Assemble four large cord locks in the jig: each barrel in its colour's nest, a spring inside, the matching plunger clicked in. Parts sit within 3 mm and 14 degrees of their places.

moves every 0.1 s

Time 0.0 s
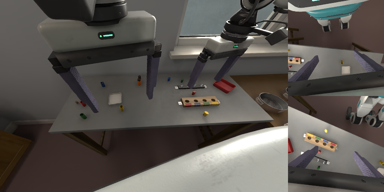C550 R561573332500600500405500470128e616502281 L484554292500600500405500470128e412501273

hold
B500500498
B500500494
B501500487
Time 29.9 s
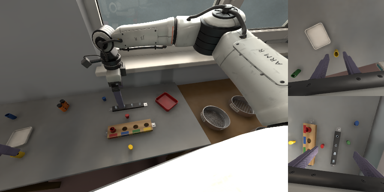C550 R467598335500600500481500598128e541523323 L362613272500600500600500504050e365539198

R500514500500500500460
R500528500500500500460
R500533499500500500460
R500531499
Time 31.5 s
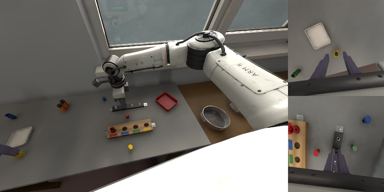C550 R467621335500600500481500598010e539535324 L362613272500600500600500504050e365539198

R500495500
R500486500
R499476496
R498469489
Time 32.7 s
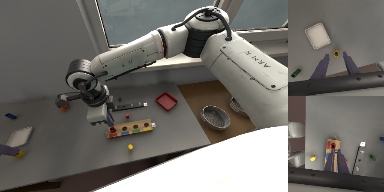C550 R460608300500600500481500598010e531523320 L362613273500600500600500504050e365539198

R497508487
R499504495
R500501499
hold
hold
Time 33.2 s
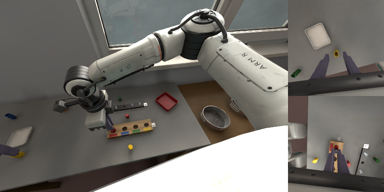C550 R459609298500600500481500598010e529524320 L362613273500600500600500504050e365539198

R500503500 L500509500
R500506500 L501518501
R500508500 L501517501
R500508501 L500511500
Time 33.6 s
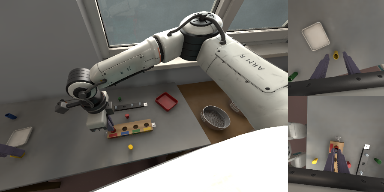C550 R459612298500600500481500598010e529525320 L363618273500600500600500504050e365539199

R500507500
R500507500 L500501500
R500505500
hold
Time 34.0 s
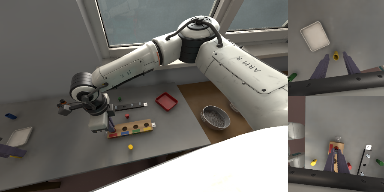C550 R459614298500600500481500598010e528527320 L363620273500600500600500504050e365539199

hold
R500500500500500500526 L500500500500500500463
hold
hold
hold
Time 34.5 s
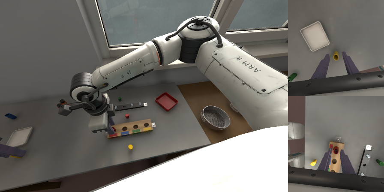C550 R459614298500600500481500598036e528527320 L363620273500600500600500504036e365539199

hold
hold
R500498500 L500498500
R500490500 L500490500
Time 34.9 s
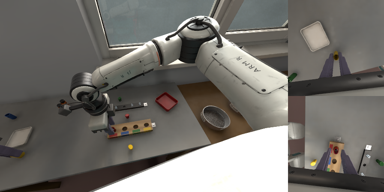C550 R459614298500600500481500598036e528527320 L363620273500600500600500504018e365539199

R501480501 L501480500500501500500
R505470506 L505469501500505500500
R512465513 L511462503500510500500
R523472523 L526464507499513500500e500493508
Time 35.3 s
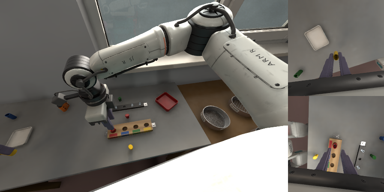C550 R462602301500600500481500598036e533521320 L365607273500600501600500496018e365538198

R531483533e519494504 L540473510499514500500e498491515
R535492539500500500500e541498507 L548485512499514500500
R537497539e545502506 L551494512500514499500
R537499539e540502503 L553499512500514499500
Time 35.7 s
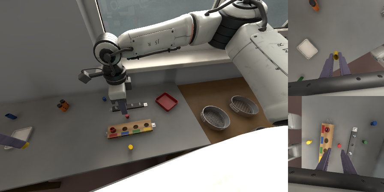C550 R474598315500600500481500598036e551519323 L382599278499600500597501477018e364535206

R537501539e536503501 L553501512500513499500
R536501540e534503499 L553501513500513499500
R536500540 L553500513500514499500
R537500539 L552500513500514499500
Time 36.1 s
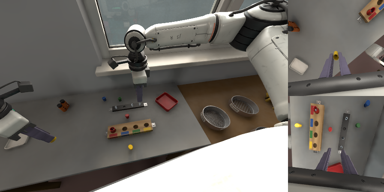C550 R492597334500600500481500598036e566521323 L408599284499600500589501455018e365532223

R536501539 L552500513500514499500
R534502536 L553500512500514499500
R530504533 L553500513500514499500e521491549
R523507525 L552500513500514499500
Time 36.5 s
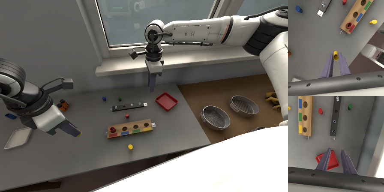C550 R507598350500600499481500598036e577524322 L432599290500600499577500437018e372529245

R515509516 L552500513501514500500
R507506507 L553500512501514499500
L552500513500514499500
L552500513500514499500
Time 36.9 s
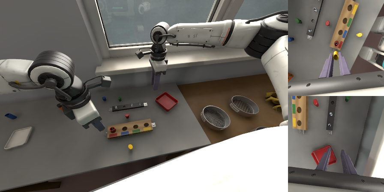C550 R512601355500600500481500598036e579525322 L455599295499600499562500421018e386527266

R499500500 L553500513500514499500
L552500512501514499500e545497531
L552500512501514500500
L552502513501514500500
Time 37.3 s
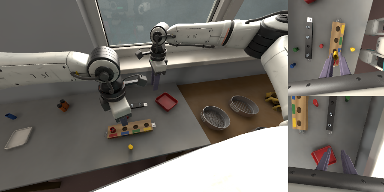C550 R511601355500600500481500598036e578526322 L478600301499600500543500410018e407527280

R500501500 L551506513500513499500
L543515511501513499500
R500500500 L533524508501512499500
L520526505501509499500
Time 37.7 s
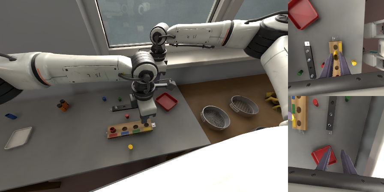C550 R511601355500600500481500598036e578526322 L497606306499600500525500403018e425531287

L509522503500506499500
L502513501500504499500
hold
hold
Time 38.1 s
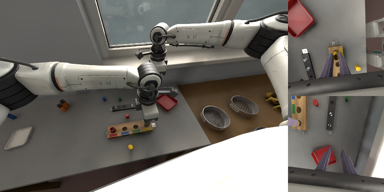C550 R511601355500600500481500598036e578526322 L500612306500600500518500402018e427535288

hold
L500504500
L500508500
L500510500500499500500
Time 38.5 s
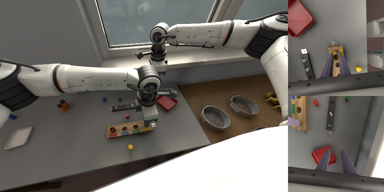C550 R511601355500600500481500598036e578526322 L500614306500600500519500402018e428536288

L500510500
L500509499
L500509500
hold
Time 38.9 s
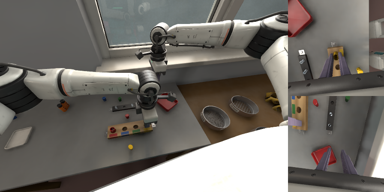C550 R511601355500600500481500598036e578526322 L500618306500600500519500402018e428538288

L500502500
hold
hold
L499501500500500500525
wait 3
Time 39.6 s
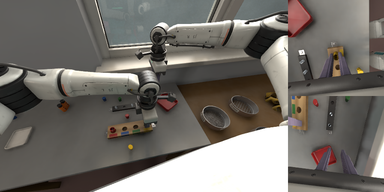C550 R511601355500600500481500598036e578526322 L500618306500600500519500402018e428538288

hold
L500500500
hold
hold
L500495500
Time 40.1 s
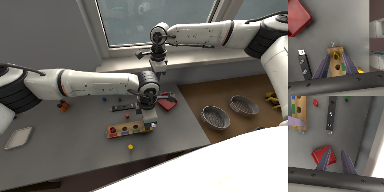C550 R511601355500600500481500598036e578526322 L500618306500600500519500402043e428538288

L500485500
L493480504
L480481510500501500500
L469487515
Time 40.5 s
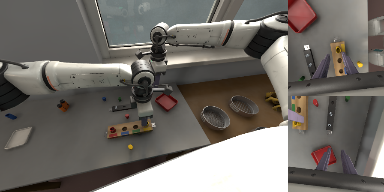C550 R511601355500600500481500598036e578526322 L494610309500600500518500402043e424534287

L461494519500501501500
L460501520500501501500
L462506519500501500500
L470511515500501500500
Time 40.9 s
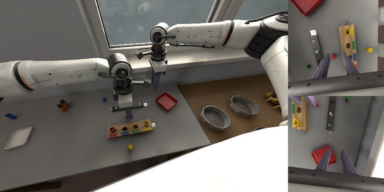C550 R511601355500600500481500598036e578526322 L479611316500600500517500402043e412534283

L481515509
L491513504
hold
hold
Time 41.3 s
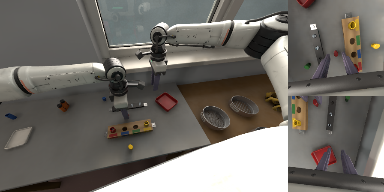C550 R511601355500600500481500598036e578526322 L473615319500600500517500401043e409537282

hold
hold
L501508501
L501515501
L500514500500499500500
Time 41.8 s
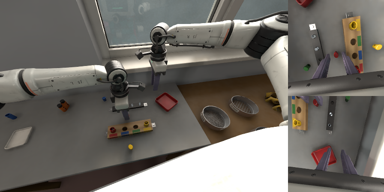C550 R511601355500600500481500598036e578526322 L474619319500600500517500401043e409539283

L500509500
hold
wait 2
L500500500500500500465
hold
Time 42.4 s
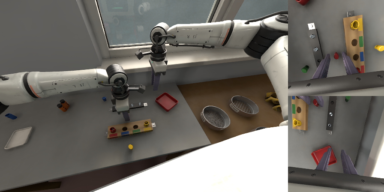C550 R511601355500600500481500598036e578526322 L474621319500600500518500402043e409540283

hold
hold
hold
hold
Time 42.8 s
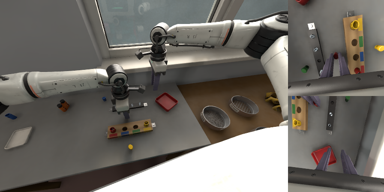C550 R511601355500600500481500598036e578526322 L474621319500600500518500402016e409540283

L500495500
L500485500
L499475498
L496467493
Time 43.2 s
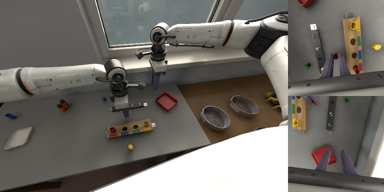C550 R511601355500600500481500598036e578526322 L474615319500600500518500402016e409537282

L489468484
L480476472499499500500
L475487466
L475497465e470492479
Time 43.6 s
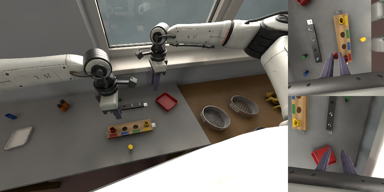C550 R511601355500600500481500598036e578526322 L467604310500600501518501402016e398531276

L479505470e478497483
L486510479
L492510489
L497505496
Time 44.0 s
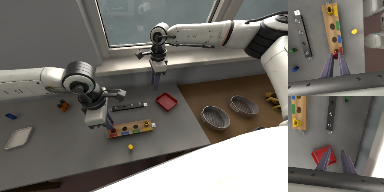C550 R511601355500600500481500598036e578526322 L459607298500600500518500402016e390531270

hold
hold
L500503500500499500500
L500507499
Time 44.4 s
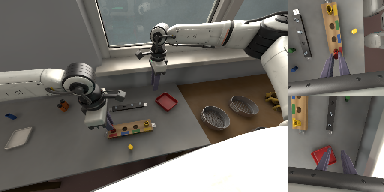C550 R511601355500600500481500598036e578526322 L459608298500600500519500402016e390531270

L500510499
L500511500
L500512500
L500512500
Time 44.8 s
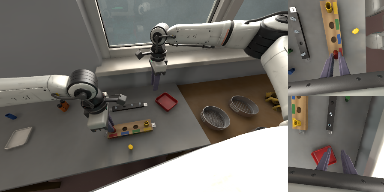C550 R511601355500600500481500598036e578526322 L459613298500600500519500402016e390534270

L500512500
L500513500
L499514500
L499510499
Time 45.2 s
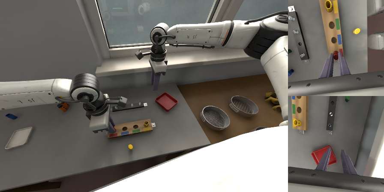C550 R511601355500600500481500598036e578526322 L459615299500600500519500402017e390535271

L499501499
L499495500
L500494500
hold
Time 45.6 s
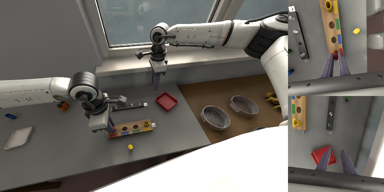C550 R511601355500600500481500598036e578526322 L459614298500600500519500402016e390535270

hold
hold
L500500500500500500534
hold
hold
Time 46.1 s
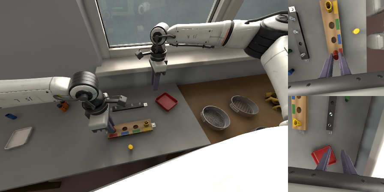C550 R511601355500600500481500598036e578526322 L459613298500600500519500402031e390535270

hold
hold
hold
R499501499 L500498500
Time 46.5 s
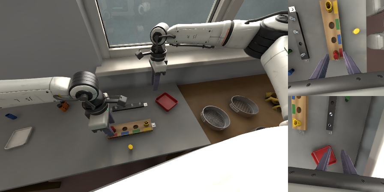C550 R511601355500600500481500598036e578526322 L459613298500600500519500402050e390535270

R492503495 L500490500
R484506489 L497482499
R477511483 L483481495
R472515480 L468483490500502500500
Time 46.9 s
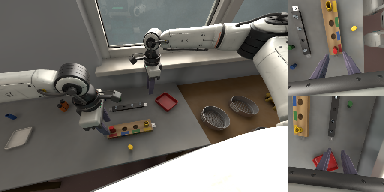C550 R503605349500600500481500598036e574527323 L454606297500600500519500402050e387532267

R470519479 L456490486500503500500
R472522480e477507505 L451496485500502500500
R478525484e479507504 L452499485500502500500
R483526488 L456500486499502501500
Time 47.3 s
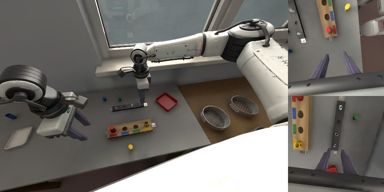C550 R493615341501600500481500598036e565530325 L434604290501600501515500401050e373532249

R490524493 L465501489499502501500
R495518497 L476501493
R499509499 L488500496
R500503500
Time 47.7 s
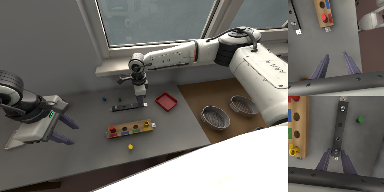C550 R490622340500600500481500598036e561534326 L425604287500600500514500401050e368533238

L500500500
hold
R500500500500500500472
hold
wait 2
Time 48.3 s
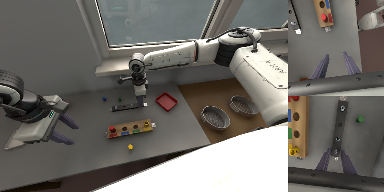C550 R490622340500600500481500598031e561534326 L425604287500600500514500401050e368533238

hold
hold
R500498500 L498500500
R500490500 L487500497500501500500e495498486
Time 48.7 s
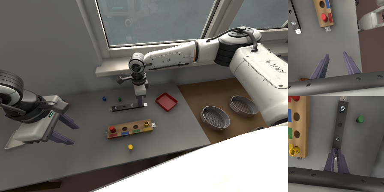C550 R490621340500600500481500598010e561533326 L424604287500600500514500401050e368533238

R500481499 L474500492500502500500e492500474
R502473493 L461499488500502500500e489502460
R504469485 L452500485500502500500
R507475473 L448500484500503500500
